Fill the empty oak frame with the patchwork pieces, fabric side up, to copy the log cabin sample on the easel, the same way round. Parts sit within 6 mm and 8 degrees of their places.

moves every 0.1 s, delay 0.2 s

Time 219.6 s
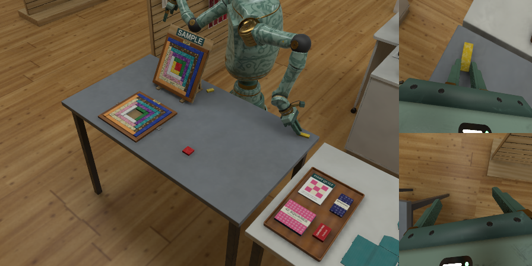C542 R444789876465592516536497593110e493771810 L628823612554579473455500411020e614708635

L471471494500503500500e481474496
L455478491500506500500e475482490
L441488490500510499500e476497486
L435495491499513499500e478508483
L434499492499515500500e478514482
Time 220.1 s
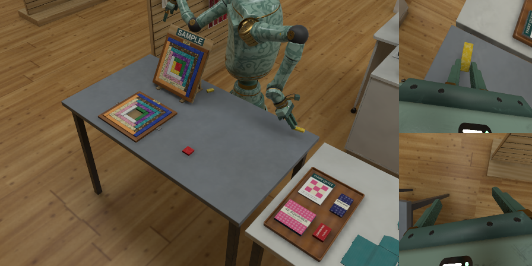C542 R444789876465592516536497593110e494771810 L616810610553580470451500413020e607697634

L433501494499517500500e477518481
L432501495499517500500e476521482
L433500497499517500500e476522483
L434500499500517499500e474524484
L434500501499516499500e472526485
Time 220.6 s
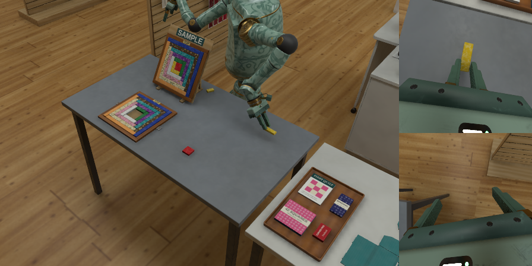C542 R444789876465592516536497593110e493771810 L576809606542578454426500433020e592707623

L433500502499516500500e470529488
L433500504499517500500e470530490
L434500506499517500500
L434500509499517501500
L434500510499517501500
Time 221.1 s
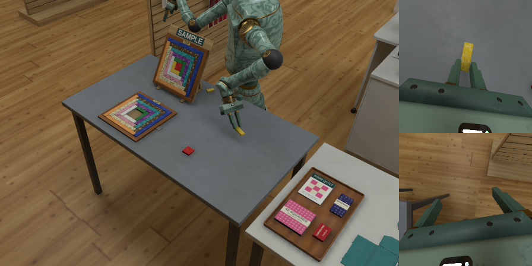C542 R444789876465592516536497593110e493771810 L540809607527577442409501459020e576723616

L434500512499517500500
L435500514499517500500
L436500516499517501500
L436500518499517501500
L436500520499517501500
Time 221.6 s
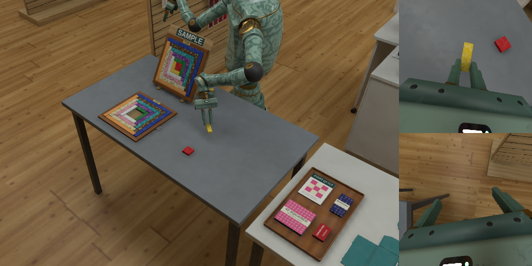C542 R444789876465592516536497593110e493771810 L507809613509576436401500486020e559735617

L437499521499517501500e461516514
L438499523499517501500
L438500525499517501500
L439500527499517501500
L439500529499517501500
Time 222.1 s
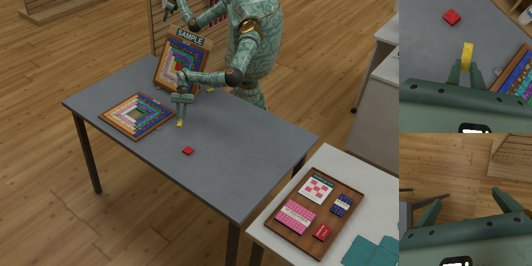C542 R444789876465592516536497593110e493771810 L472809624489575435402500518020e538746624

L440500530499517502500
L441500532500518502500
L442500533500518502500
L444501534499517502500e468500533
L448504533499514501500
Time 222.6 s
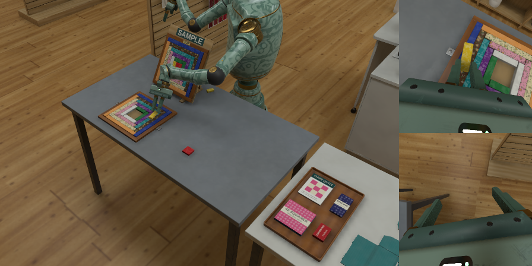C542 R444789876465592516536497593110e493771810 L438809640468574441412500547020e518753638

L455507530500511501500
L469510521500507502500
L483510511
L494506504
L499502500
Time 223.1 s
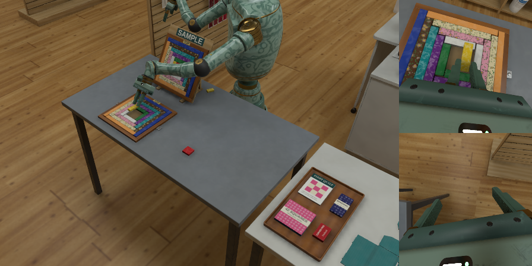C542 R444790876466592516536497593110e493771810 L412812656455573449424500565020e502754658

hold
hold
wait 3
L501499499
hold
hold
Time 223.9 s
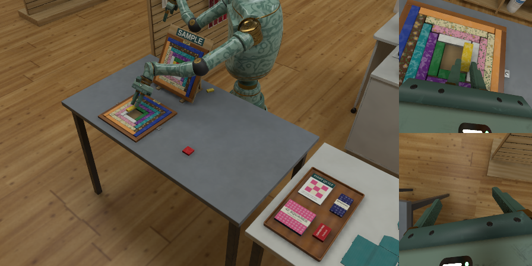C542 R444789876465592516536497593110e493771810 L411813657454573449425499566020e501754660

hold
L500506499
L501512499500500499500
L501510500
L501505500
L501502500
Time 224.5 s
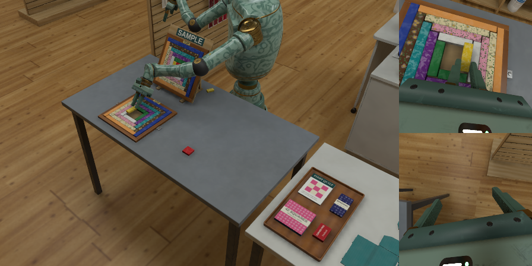C542 R444789876465592516536497593110e493771810 L411816657455573449425499566020e501756661

L501501500
L501502500502500498500
L501502500505500496500
L499501501505500496500
L497501503504501497500
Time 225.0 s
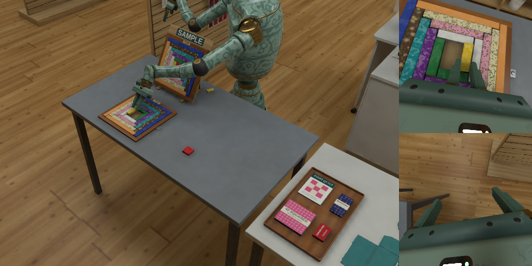C542 R444789876465592516536497593110e493771810 L411818657457575451425500566020e501756662

L498501502
L501500499500500500510
L501499499500500500509
hold
hold
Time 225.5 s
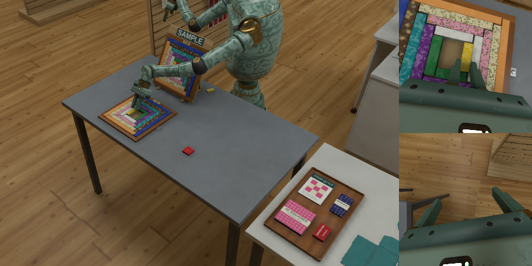C542 R444789876465592516536497593110e493771810 L410819657459579454425500566025e500755664

hold
hold
L502492499
L504485496
L515480487500502501500
L529479478499506501531
